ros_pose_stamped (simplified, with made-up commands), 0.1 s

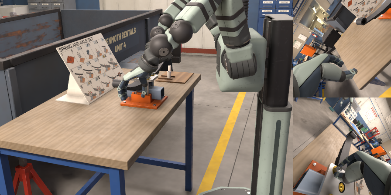R 437 -62 939, 1 3 -100, 55 83 3, 6, tips 11 26 104, 14 52 105, 6 36 55, -8 34 50. L 433 380 998, 0 0 -100, -97 25 0, 40, tips 37 -22 103, 17 -75 105, 6 -75 107, -11 -74 102. Base. Camera 278 1467 1388, 10 -94 -34, -99 -10 -3
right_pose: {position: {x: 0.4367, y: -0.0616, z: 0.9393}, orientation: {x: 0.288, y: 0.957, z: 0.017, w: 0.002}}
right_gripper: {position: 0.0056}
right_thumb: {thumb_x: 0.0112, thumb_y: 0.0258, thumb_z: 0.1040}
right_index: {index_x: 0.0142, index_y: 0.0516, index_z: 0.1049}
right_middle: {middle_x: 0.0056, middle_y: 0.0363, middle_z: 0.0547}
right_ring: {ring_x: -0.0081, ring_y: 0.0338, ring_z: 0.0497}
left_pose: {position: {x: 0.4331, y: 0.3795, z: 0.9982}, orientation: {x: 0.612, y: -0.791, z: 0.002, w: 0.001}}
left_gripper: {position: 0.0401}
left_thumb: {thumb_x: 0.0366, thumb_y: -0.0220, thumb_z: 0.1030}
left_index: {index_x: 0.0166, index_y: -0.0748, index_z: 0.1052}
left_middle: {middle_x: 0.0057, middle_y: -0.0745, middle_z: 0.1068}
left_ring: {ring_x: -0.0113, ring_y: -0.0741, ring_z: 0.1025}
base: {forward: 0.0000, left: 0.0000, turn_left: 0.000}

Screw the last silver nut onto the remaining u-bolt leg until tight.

right_pose: {position: {x: 0.4364, y: -0.0609, z: 0.9398}, orientation: {x: 0.419, y: 0.908, z: 0.014, w: 0.007}}
right_gripper: {position: 0.0000}
right_thumb: {thumb_x: 0.0154, thumb_y: 0.0426, thumb_z: 0.0987}
right_index: {index_x: 0.0161, index_y: 0.0354, index_z: 0.0984}
right_middle: {middle_x: 0.0056, middle_y: 0.0363, middle_z: 0.0533}
right_ring: {ring_x: -0.0081, ring_y: 0.0338, ring_z: 0.0487}
left_pose: {position: {x: 0.4330, y: 0.3802, z: 0.9980}, orientation: {x: 0.612, y: -0.791, z: 0.002, w: 0.001}}
left_gripper: {position: 0.0399}
left_thumb: {thumb_x: 0.0367, thumb_y: -0.0219, thumb_z: 0.1029}
left_index: {index_x: 0.0162, index_y: -0.0740, index_z: 0.1051}
left_middle: {middle_x: 0.0060, middle_y: -0.0736, middle_z: 0.1066}
left_ring: {ring_x: -0.0112, ring_y: -0.0747, ring_z: 0.1025}
base: {forward: -0.0001, left: -0.0001, turn_left: 0.000}
